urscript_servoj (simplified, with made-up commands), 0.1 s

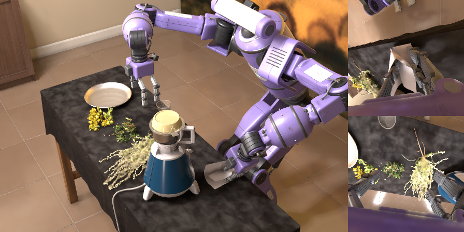R joints 130 64 -74 96 -77 97 -117, 613 -87 216, 0 0 -100, 0 100 0, 128. L joints -19 109 32 110 128 -54 9, 467 322 27, -1 -46 -89, 2 89 -46, 35. Torso joints 289. Camera 1337 1375 1256, -42 -70 -58, -85 53 -3
right: servoj([2.2662, 1.1158, -1.2861, 1.6771, -1.3377, 1.6996, -2.0503])
right: rq_move(0)
left: servoj([-0.3343, 1.8969, 0.5540, 1.9139, 2.2295, -0.9474, 0.1524])
left: rq_move(186)
set_torso([0.289])

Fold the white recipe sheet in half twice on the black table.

left: servoj([-0.3078, 1.9183, 0.5871, 1.9809, 2.0369, -0.9884, 0.3613])
left: rq_move(160)
